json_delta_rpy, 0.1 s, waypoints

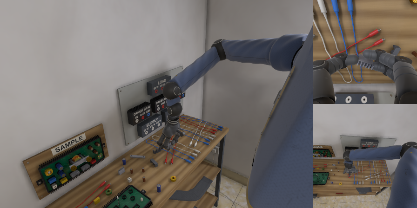R 648 -178 84, 19 -3 -98, 14 99 -1, 18, tips 0 -25 159, 15 4 159, -15 27 160. Base. Camera 113 538 750, 60 -70 -40, -77 -63 -6

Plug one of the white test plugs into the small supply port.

{"arm": {"position": {"x": -22.7, "y": 49.4, "z": -3.3}, "rotation": {"roll": 0.5, "pitch": 0.5, "yaw": -0.4}, "grip": 0.03, "thumb": {"thumb_x": 0.0, "thumb_y": 4.2, "thumb_z": -1.7}, "index": {"index_x": 0.0, "index_y": 0.5, "index_z": 0.3}, "middle": {"middle_x": 0.0, "middle_y": -5.2, "middle_z": -1.6}}, "base": {"forward": -0.2, "left": -0.5, "turn_left": 0.0}}
